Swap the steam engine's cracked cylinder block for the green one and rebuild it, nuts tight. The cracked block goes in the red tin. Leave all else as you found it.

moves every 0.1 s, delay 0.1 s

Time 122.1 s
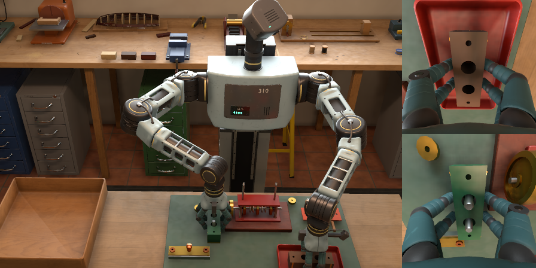C535 R511777518501600500600499498038t519473631i519527631m481527631r481473631e449701559 L583777478500600500495500400036t519525630i519473631m481473631r481526630e617708546

R500501501t500542475i500444453m500444454r500556454 Lt500504500i500495500m500495500r500504500
Lt500508500i500492500m500492500r500508500
Rt500540476m500445454 Lt500508500r500508500
Lt500505501i500496500m500496500r500505501
R500499501 L500498501
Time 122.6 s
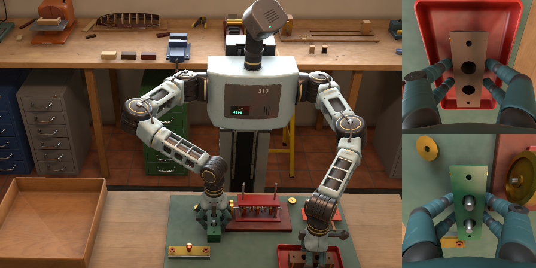C535 R511778518501600500600499498034t519475630i519525630m481526630r481475630e449701559 L583777478500600500495500400053t519535630i519465631m481465631r481534631e617709546

R500495501 L500494501
R500488501 L500486502
R500473502 L501474503
R501458502500498500500 L502463507t500506500i500494500m500494500r500506500e507480502
R501446502500488500500 L508464523t500507500i500493500m500493500r500507500e527474509
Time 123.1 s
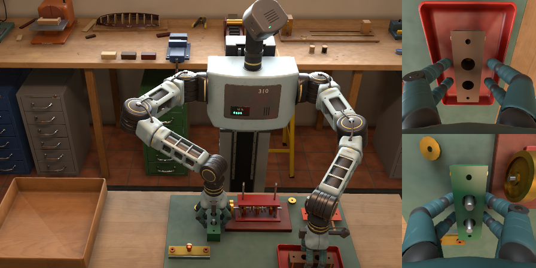C535 R510773518501600501600499498034t519475630i519526631m481526631r481475630e448698560 L583771478500600500495500400055t519535631i519465631m481465631r481535631e619704546

R501437501500476500500 L515472541e546478516
R501432501500467500500 L520485555500499500500e556484523
R503431501500463500500 L522494561
R507436503500460500500 L523499563501499501500
R514443505500459500500 L523502563502499501500
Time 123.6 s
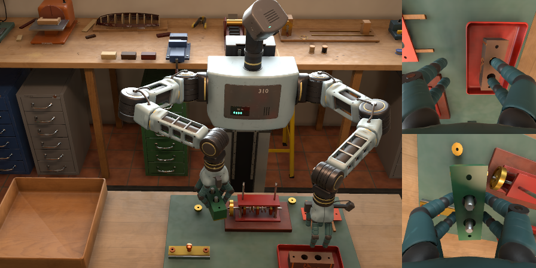C535 R511746518501600501592499538034t519475630i519526631m481526631r481475630e448689562 L590762497500600498496498400068t519542631i519458631m481458631r481542631e643697557

R526458509500458500500 L523506563
R539472513500458500500 L522510561502499500500
R551485516500458500500 L520514555
R558492518500459499500e540494483 L517516547
R557497519500461499500 L512515535
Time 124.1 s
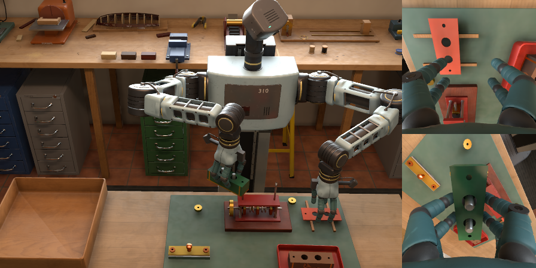C535 R526732522500600502550499587034t519475630i519526631m481526631r481475630e461685556 L599766523500600499498499400068t519542631i519458631m481458631r481542631e660699572

R552499518500464499500 L507511524
R541501515499471499500 L503505513
R530503511499478499500
R517506507500487499500 L499500503
R508508504
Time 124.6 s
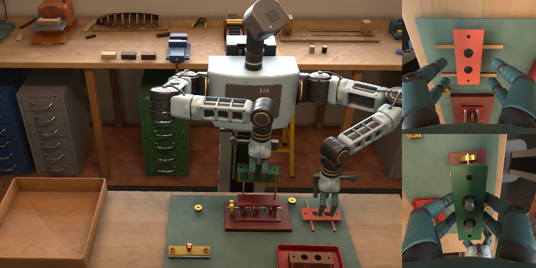C535 R546733529499600502505499600034t519475630i519526631m481526631r481475630e475685552 L602770531500600500498500400068t519542631i519458631m481458631r481542631e662701576

R501506502
R499502502
L499499501
hold
hold
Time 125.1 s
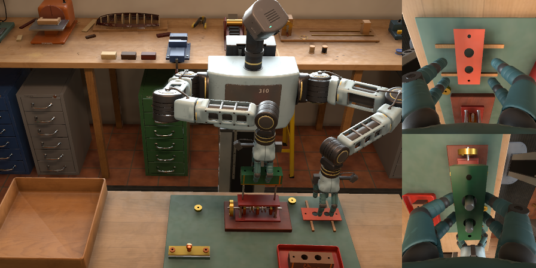C535 R548735529500600502502498600034t519475630i519526631m481526631r481475630e475686552 L602770531500600500498500400068t519542631i519458631m481458631r481542631e662701576

hold
hold
R498498501
hold
R498498502
R498497502
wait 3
R499499501498500501500
R500501502497500503500
